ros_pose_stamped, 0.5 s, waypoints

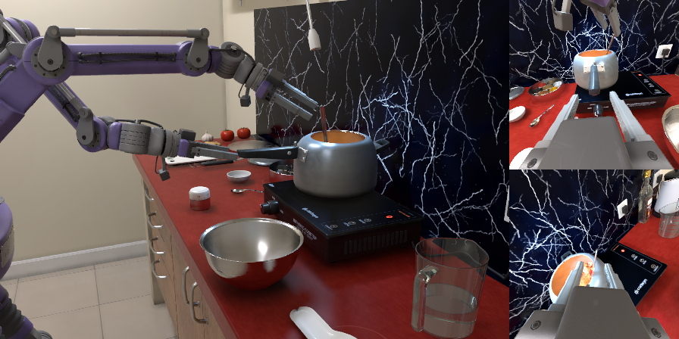R 812 -206 323, 76 -39 -52, -62 -65 -43, 40. L 614 -141 216, 97 0 -26, 0 -100 0, 60. Camera 259 -1298 534, 33 90 -29, 94 -35 -2
right_pose: {position: {x: 0.8123, y: -0.2060, z: 0.3235}, orientation: {x: -0.767, y: 0.415, z: -0.489, w: 0.013}}
right_gripper: {position: 0.0400}
left_pose: {position: {x: 0.6137, y: -0.1408, z: 0.2165}, orientation: {x: -0.793, y: -0.001, z: -0.609, w: 0.002}}
left_gripper: {position: 0.0600}

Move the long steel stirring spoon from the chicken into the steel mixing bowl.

right_pose: {position: {x: 0.8261, y: -0.2132, z: 0.3139}, orientation: {x: -0.768, y: 0.414, z: -0.489, w: 0.013}}
left_pose: {position: {x: 0.6540, y: -0.1410, z: 0.2137}, orientation: {x: -0.793, y: -0.001, z: -0.609, w: 0.002}}
